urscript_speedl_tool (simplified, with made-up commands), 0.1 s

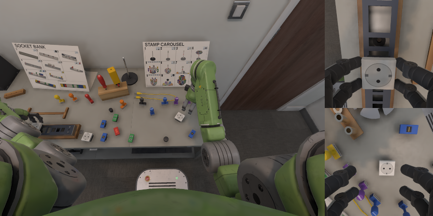R 154 630 374, 0 100 0, -52 0 -85, 64, tips 18 -40 147, 18 40 146, -18 40 146, -18 -40 146. L -700 703 277, -1 100 0, -1 0 100, 44, tips 19 29 146, 18 -31 146, -18 -31 146, -18 29 146. Base. Camera 800, 0 87 49, 100 0 0

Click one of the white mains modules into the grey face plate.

right: speedl(in_tool([0.000, 0.000, 0.000, 0.00, 0.00, 0.00]), a=5)
right: rq_move(126)
right: set_thumb([0.000, 0.000, 0.000])
right: set_index([0.000, 0.000, 0.000])
right: set_middle([0.000, 0.000, 0.000])
right: set_ring([0.000, 0.000, 0.000])
left: speedl(in_tool([0.000, 0.000, 0.000, 0.00, 0.00, 0.00]), a=5)
left: rq_move(197)
left: set_thumb([0.000, 0.000, 0.000])
left: set_index([0.000, 0.000, 0.000])
left: set_middle([0.000, 0.000, 0.000])
left: set_ring([0.000, 0.000, 0.000])
set_base([0.000, 0.000, 0.00])
